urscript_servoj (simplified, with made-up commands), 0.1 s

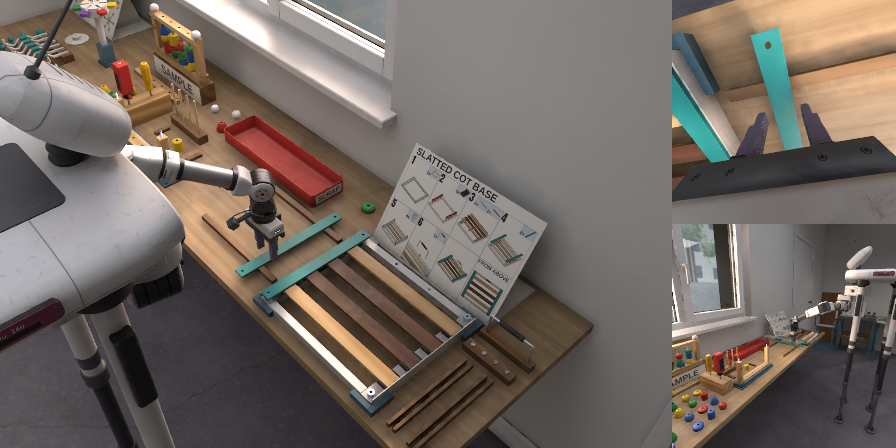R joints -79 93 115 107 95 65 151, 646 219 46, 0 0 -100, 0 100 0, 47. Torso joints 658. Base. Camera -58 -842 1310, 49 55 -68, 75 -67 0
servoj([-1.3733, 1.6168, 2.0016, 1.8701, 1.6578, 1.1404, 2.6363])
rq_move(147)
set_torso([0.658])
set_base([0.000, 0.000, 0.0000])

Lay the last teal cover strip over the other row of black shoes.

servoj([-1.3667, 1.5959, 2.0251, 1.8546, 1.6821, 1.1213, 2.6341])
